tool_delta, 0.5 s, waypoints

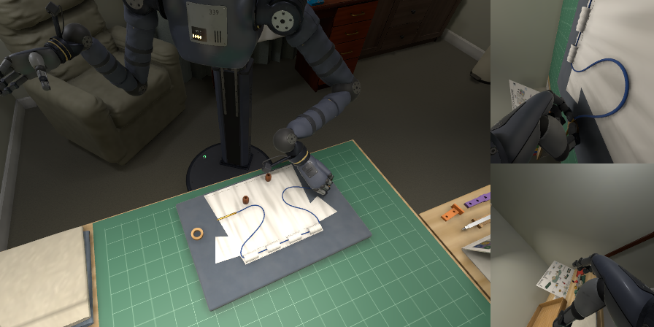R -540 416 554, 16 19 -97, -97 -12 -19, 96, tips 15 -12 123, 21 106 124, 4 106 125, -13 107 122, -28 104 102. L 255 789 518, 53 81 24, -41 0 91, 0, tips 18 -36 105, 19 -53 107, 7 -44 71, -10 -40 63, -21 -39 57. Base. Camera 817, 0 79 61, 100 0 0

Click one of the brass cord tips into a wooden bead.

R500500500 L487500482t500497499i500503499m500500495r500499495l500499497 B500500500
